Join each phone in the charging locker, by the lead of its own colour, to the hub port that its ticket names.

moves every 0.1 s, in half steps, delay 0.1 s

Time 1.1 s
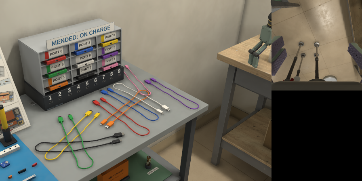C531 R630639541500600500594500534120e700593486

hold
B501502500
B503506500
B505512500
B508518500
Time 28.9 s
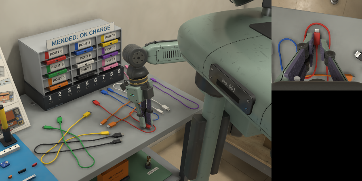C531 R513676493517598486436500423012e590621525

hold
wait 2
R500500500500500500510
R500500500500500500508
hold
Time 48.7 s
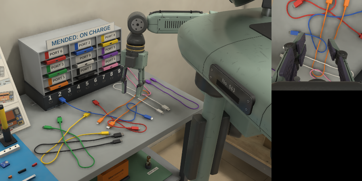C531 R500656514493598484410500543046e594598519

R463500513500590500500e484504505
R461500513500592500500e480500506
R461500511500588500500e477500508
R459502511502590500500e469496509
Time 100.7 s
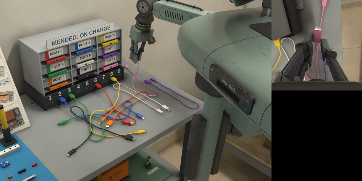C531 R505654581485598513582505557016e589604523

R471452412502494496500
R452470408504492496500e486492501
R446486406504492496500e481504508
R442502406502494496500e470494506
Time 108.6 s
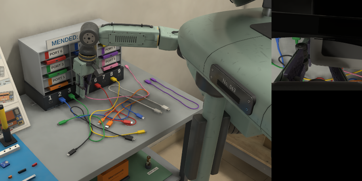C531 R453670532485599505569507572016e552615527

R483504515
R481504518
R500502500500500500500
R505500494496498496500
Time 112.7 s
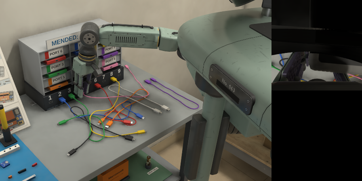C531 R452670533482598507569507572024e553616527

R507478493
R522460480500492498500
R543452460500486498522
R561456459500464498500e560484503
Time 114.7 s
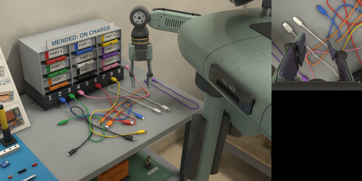C531 R511655525506598482402503482046e594608522

R574520500496416502500e548486476
R566528501498434502500e548494476
R554530502498454500500e541508483
R536524501498474500500e527514490
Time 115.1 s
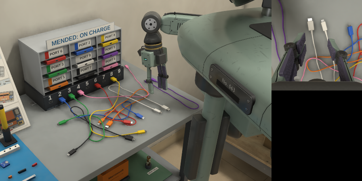C531 R526660526513598486425501434046e605605517

R522514500
R510506499
hold
hold
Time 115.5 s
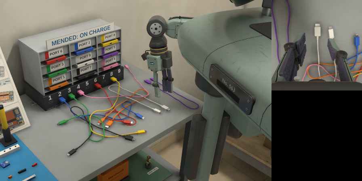C531 R530663526514598486430500428046e610607515

R500508500500500500478
R500518498502500500500
R502534496502498502500
R502544494502498502500
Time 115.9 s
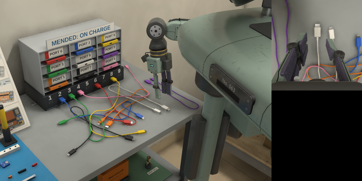C531 R530666525514598487430501428035e610608515

R502546496502498502500e508518499
R500542498
R500530500
R500518500
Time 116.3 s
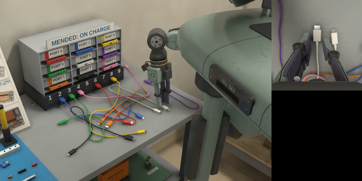C531 R530675525513598488431501427024e611612515

R500508500
hold
hold
R500502500500500500476
hold
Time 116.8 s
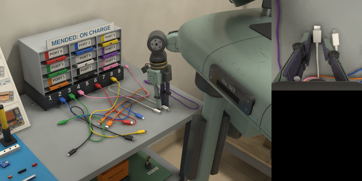C531 R530676525513598489431501427024e611614516

hold
hold
hold
hold
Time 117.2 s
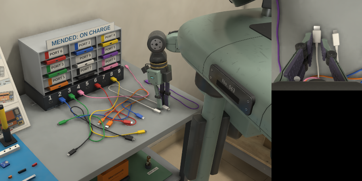C531 R530676525513598489431501427016e611614516

hold
hold
R500488498
R504474496500502500500
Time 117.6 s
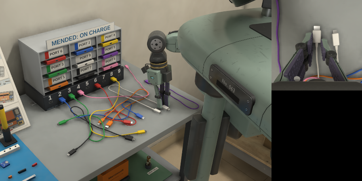C531 R530676524513598489431501427016e611614515

R519458482500516500500
R532446469500534500500e539464467
R531442461500554500500e543458460
R517444462498570500500e535456461
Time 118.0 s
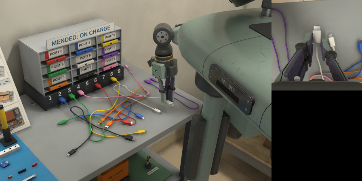C531 R535666520511599487419501441016e616609512

R492444481498578500500e514452473
R470440500498584500500e495448484
R457446516500586500500e484460497
R456458524500584500500e483484507
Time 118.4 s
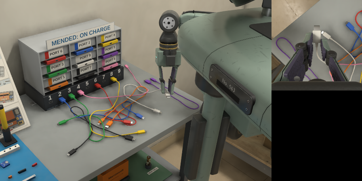C531 R532654517501599483400501495016e619599505

R457468534500586500500e483496511
R457480540500586500500e481506516
R460490547500588500500e484518519
R462500549502586500500e483510515
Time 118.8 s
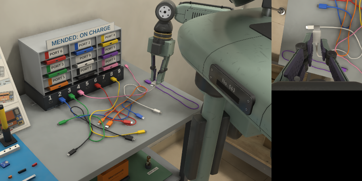C531 R523648524491599485417501556016e615597508

R464508551502588502500e483502511
R464514549502586500500e483506513
R466518551502586500500e479496512
R466524553502586500500e477500514
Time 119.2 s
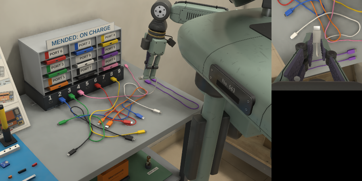C531 R515650535484599494467500594016e611599511

R468528553502586502500e473510518
R468532555502586502500
R465536557500584500500
R463536561500580500500e450504524
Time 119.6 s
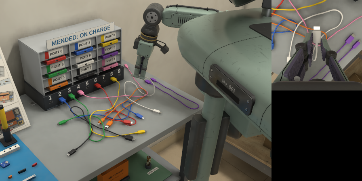C531 R508656547484599505530500595016e605599515

R457540562502574500500e444522531
R451546562502564500500
R456544552502538500500
R465536541
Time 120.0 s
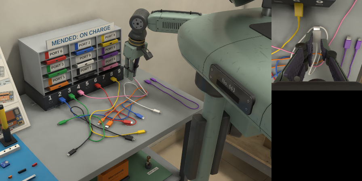C531 R498665560489599512572500570016e592603521

R476524524
R487512513
R496506504
hold
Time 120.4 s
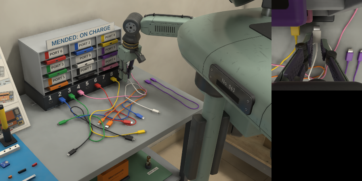C531 R494670565489599513574499568016e585606524

R500500500
hold
hold
R498498502
R496498504
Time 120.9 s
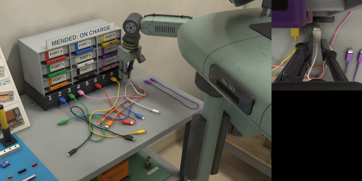C531 R494670565489598513574499568016e585607524

R494500504
R493502507
R493500507
R493500509
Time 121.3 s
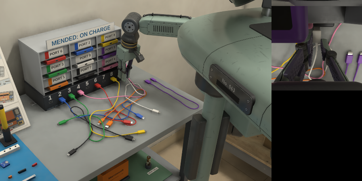C531 R492670566489599513574500568016e583607525

R493500509
R491500511
R489502511e492498501
R489502513e492496501
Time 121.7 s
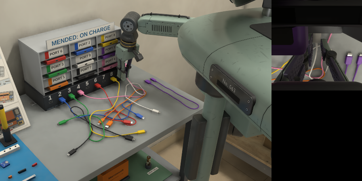C531 R492669567489599512574500568016e582607525

R489502513
R489502513
R489502513
hold
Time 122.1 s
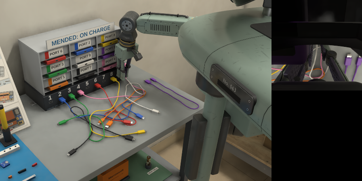C531 R491669568490599511573499568016e580607525

hold
R495502508
R500502502504502504510
R500502502504502504508
R500500502
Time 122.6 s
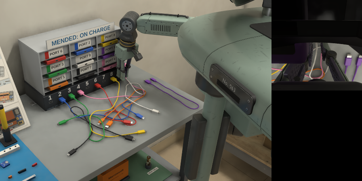C531 R491669568489599512573499568016e581607525

hold
R502496500500500500500
R504488496
R509476489500500500522
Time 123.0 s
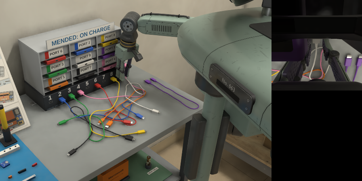C531 R491669568489598513574499568024e582607525

R526462472500496500500
R540456453500486500500e554468478
R541460436500462500500e560478477
R532468425498436500500e557496481
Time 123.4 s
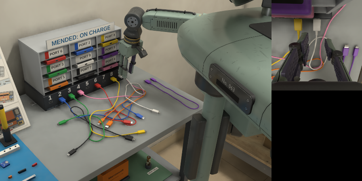C531 R496662562488598513571499571037e588602522

R518478424498422498500e541510489
R504486427498418498500e524518496
R498492430498416500500e510526503
R497496434498414500500e504526506
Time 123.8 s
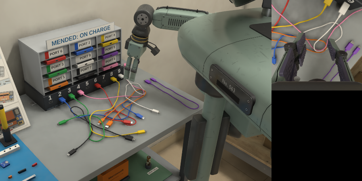C531 R500657546483598505526499597046e598603519

R497498436498414498500e497524508
R495500440498414498500e491526511
R495502440498412500500e485526511
R495500440500412500500e481524512
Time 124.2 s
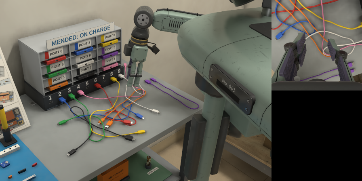C531 R500656533484599494463500593046e597609521

R497500442500414500500e477520512
R495500442498412500500e471516512
R495502444498414498500
R495500442500414498500
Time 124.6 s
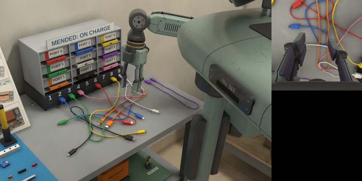C531 R499656520491599486414500551046e593613523

R495500440500416500500e463498509
R495500438498414500500e466476505
R495500436498414500500e460480505
R495500436500416500500e458470501
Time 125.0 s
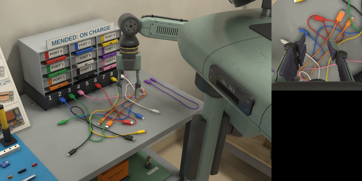C531 R498656507503599483401501488046e585613526

R494504432500416500500e454476502
R496508428498418500500e450490504
R496518424498420500500e448480500
R496528424498426500500e446482498
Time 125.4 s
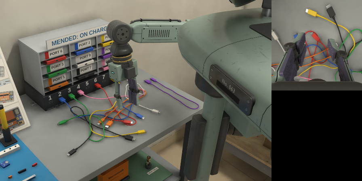C531 R497657492512599488426501432046e575609526

R497530434500444500500
R498528452500466500500
R500522470498484500500
R499512482
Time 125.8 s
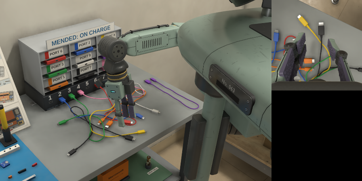C531 R496663478517598494461501408046e564608526

hold
R500502500
hold
R500500500
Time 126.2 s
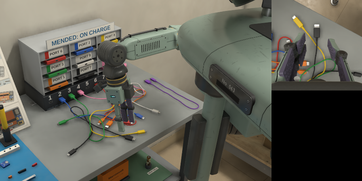C531 R496665476517598494463500407046e563609527

R500502500500500500484
R500512500
R502524502
R502540502500498500500e502516504
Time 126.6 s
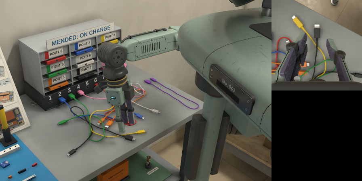C531 R496667476517598494463500407037e563609527

R500550502e500518504
R500542502
R500526500
R500512500
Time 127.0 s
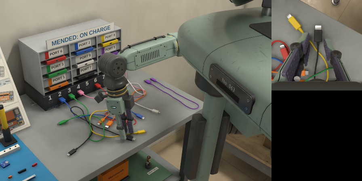C531 R496676477517598494464500407030e563613528

R500504500500500500494
R500502498
R500502496500500500470
hold
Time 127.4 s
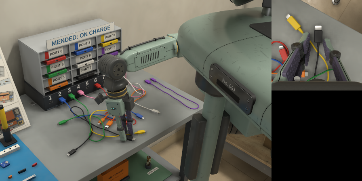C531 R496676476517598494464501407025e563614528

hold
hold
hold
hold
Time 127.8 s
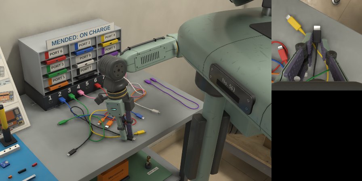C531 R496676476517598495464501407016e562614528

hold
hold
R498488498
R494472498500502500500
R476450498500514500500e483470493
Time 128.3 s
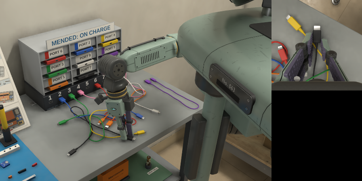C531 R496676476517598494464501407016e562614528

R455436496500530500500e471460490
R436438497500546500500e459460487
R420448503500560500500e453460484
R417452513500570500500e459462483
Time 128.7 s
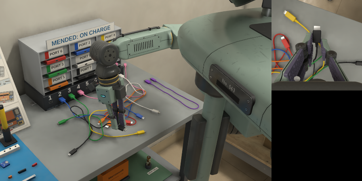C531 R487663475515598491446501416016e556607526

R421452520500574500500e471462484
R428452526500578502500e481460484
R434452533502582502500e485478489
R445458543502580502500e492496497
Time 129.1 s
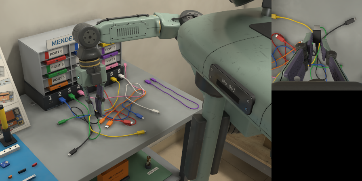C531 R470653479508598484410501457016e549598522

R454462554500580500500e500496498
R463468563500584500500e506504504
R471474569502586502500
R486482573504586502500e524492502
